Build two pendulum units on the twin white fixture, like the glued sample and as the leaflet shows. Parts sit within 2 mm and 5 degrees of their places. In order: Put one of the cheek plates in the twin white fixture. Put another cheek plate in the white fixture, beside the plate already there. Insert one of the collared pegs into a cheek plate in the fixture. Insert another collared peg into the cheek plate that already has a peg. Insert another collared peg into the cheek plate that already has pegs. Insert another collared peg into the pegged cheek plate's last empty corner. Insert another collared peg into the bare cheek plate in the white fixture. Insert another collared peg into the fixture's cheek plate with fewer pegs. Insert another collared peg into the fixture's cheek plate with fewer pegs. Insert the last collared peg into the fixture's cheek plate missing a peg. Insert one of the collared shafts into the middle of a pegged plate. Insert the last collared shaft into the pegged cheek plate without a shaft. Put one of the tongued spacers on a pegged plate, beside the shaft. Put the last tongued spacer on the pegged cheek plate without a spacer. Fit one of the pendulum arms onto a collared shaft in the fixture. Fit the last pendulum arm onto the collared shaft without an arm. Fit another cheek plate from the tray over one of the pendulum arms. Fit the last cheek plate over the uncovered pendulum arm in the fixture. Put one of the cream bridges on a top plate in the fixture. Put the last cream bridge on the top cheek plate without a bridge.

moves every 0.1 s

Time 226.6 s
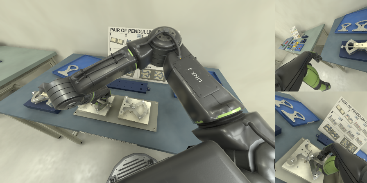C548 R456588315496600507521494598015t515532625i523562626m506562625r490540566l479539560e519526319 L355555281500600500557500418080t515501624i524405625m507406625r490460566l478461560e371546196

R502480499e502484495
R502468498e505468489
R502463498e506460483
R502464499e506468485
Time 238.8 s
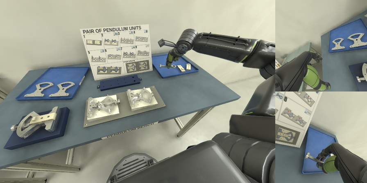C548 R550580380498600505507495600004t515537625i525554626m506556625r490542556l478541551e607532304 L355555281500600500557500418080t515501624i524405625m507406625r490460566l478461560e371546195

R485497478500459499500
R486497478500459499500
R486497479500459499500
R485497479499459499500
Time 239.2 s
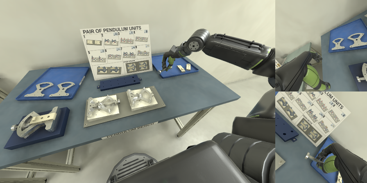C548 R543579370497600504448495585004t515537625i525554626m506556625r490542556l478541551e613537298 L355555281500600500557500418080t515501624i524405625m507406625r490460566l478461560e370546195

R485497479499459499500
R485497479499459499500e498498502
R485497478499459500500
R485497478499459500500
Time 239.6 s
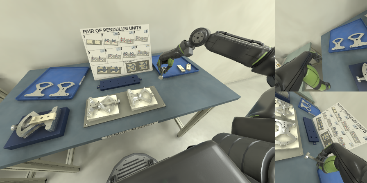C548 R537577361497600502409496540004t515537625i525554626m506556625r490542556l478541551e613537298 L354555281500600500557500418080t515501624i524405625m507406625r490460566l478461560e371546195

R484497479500459500500
R484497479500459500500
R484497478499458500500e480493520
R484497478499458500500e477491521
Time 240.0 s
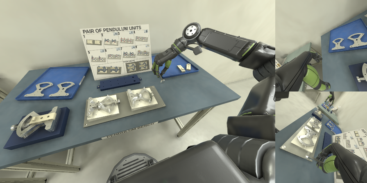C548 R530576351496600500402497480004t515537625i525554626m506556625r490542556l478541551e607536305 L355555281500600500557500418080t515501624i524405625m507406625r490460566l478461560e371546195

R485497479500459500500
R485497479500459500500
R485497478500459500500
R485497478500459501500e469493520
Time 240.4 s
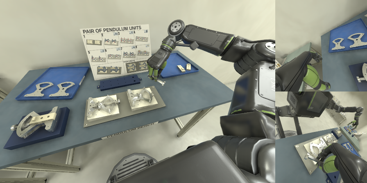C548 R523575342496600499432497427004t515537625i525554626m506556625r490542556l478541551e596534314 L355555281500600500557500418080t515501624i524405625m507406625r490460566l478461560e371546195

R485497478500459501500
R485496478500459501500
R485497478500460501500
R486498479501462501500e468495513
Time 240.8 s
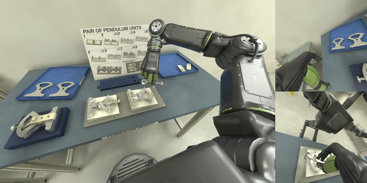C548 R517574333496600497486496401004t515537625i525554626m506556625r490542556l478541551e582532321 L355555281500600500557500418080t515501624i524405625m507406625r490460566l478461560e371546195

R488502482501467501500t504514496i497491497e474495509
R491506486500474501500e480499507
R495510491500485500500
R499510496500494500500
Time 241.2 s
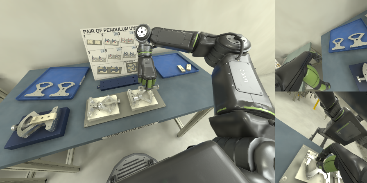C548 R513577328496600496519497402004t516537625i524555627m506556625r490542556l478541551e574532325 L355555281500600500557500418080t515501624i524405625m507406625r490460566l478461560e371546195

R501506499
hold
R501500499500500500500
hold
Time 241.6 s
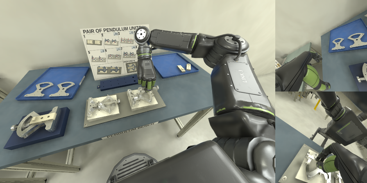C548 R513579328496600496520497402004t516537625i524555627m506556625r490542556l478541551e573533325 L355555281500600500557500418080t515501624i524405625m507406625r490460566l478461560e371546195

hold
hold
R502499500
R503499500t502514495m500495498
hold
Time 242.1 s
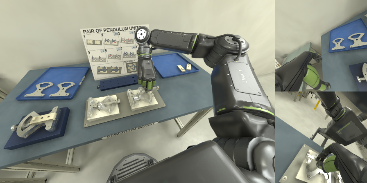C548 R513579328496600496519497402004t516537625i524555627m506556625r490542556l478541551e573533325 L355555281500600500557500418080t515501624i524405625m507406625r490460566l478461560e371546195

hold
hold
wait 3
R501504499
R500510499500500501500
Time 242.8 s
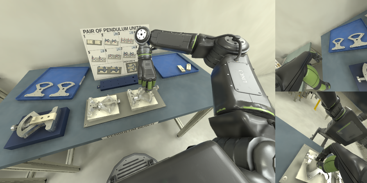C548 R513579328496600496519497402004t515537625i524555627m507557625r490542556l478541551e573533325 L355555281500600500557500418080t515501624i524405625m507406625r490460566l478461560e371546195

R500511499499500501500
R500509500
R501505500
hold
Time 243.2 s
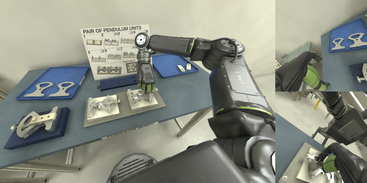C548 R513584328495600495519496402004t515537625i524555627m507557625r490542556l478541551e573536325 L355555281500600500557500418080t515501624i524405625m507406625r490460566l478461560e371546195

hold
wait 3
R501500499
R500502499
R501504499
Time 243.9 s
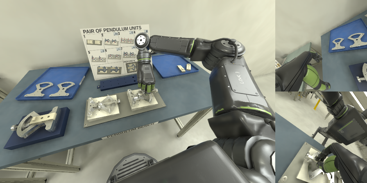C548 R512584328495600495519496402004t515537625i524555627m507557625r490542556l478541551e573536325 L355555281500600500557500418080t515501624i524405625m507406625r490460566l478461560e371546195

R501504500
R501504500
R501504499
R501504499
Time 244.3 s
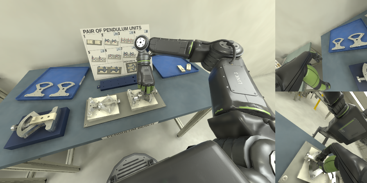C548 R512586328495600495519496402004t515537625i524555627m507557625r490542556l478541551e573537326 L355555281500600500557500418080t515501624i524405625m507406625r490460566l478461560e371546195

R501504499
R501505499e500500500
R501505499e500500500
R501503500
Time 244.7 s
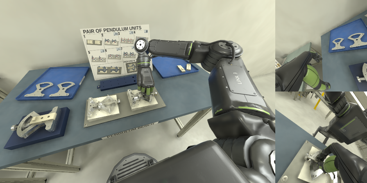C548 R512588327495600495519496402003t515537625i524555627m507556625r490542556l478541551e573537326 L355555281500600500557500418080t515501624i524405625m507406625r490460566l478461560e371546195

R501499500
hold
hold
hold
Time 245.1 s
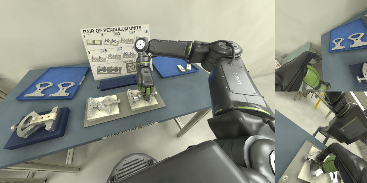C548 R512588328495600495519496402003t515537625i524555627m507556625r490542556l478541551e573537326 L355555281500600500557500418080t515501624i524405625m507406625r490460566l478461560e371546195

hold
hold
R501499499
R501497500
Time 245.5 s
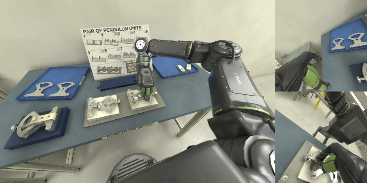C548 R512588328495600495519496402003t515537625i524555627m507556625r490542556l478541551e573537326 L355555281500600500557500418080t515501624i524405625m507406625r490460566l478461560e371546195

R502497500
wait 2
R501499500
hold
R500499500
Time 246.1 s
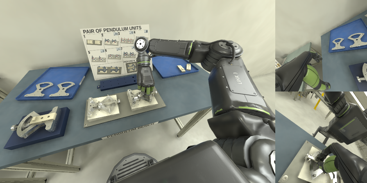C548 R512587328495600495519496402004t515537625i524555627m507557625r490542556l478541551e573537326 L355555281500600500557500418080t515501624i524405625m507406625r490460566l478461560e371546195

R500499499
hold
R501499498
R502500498
